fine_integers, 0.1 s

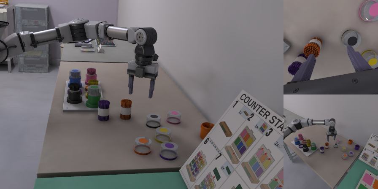R 771 -312 122, -1 0 -100, 77 -64 -1, 72. Base. Camera 327 -1337 544, 37 86 -36, 93 -37 8
77077,-31173,12191,-28437,-13281,135,7212,0,0,0

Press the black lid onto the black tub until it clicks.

80379,-34753,9491,-28499,-13297,18,7212,-7,0,0
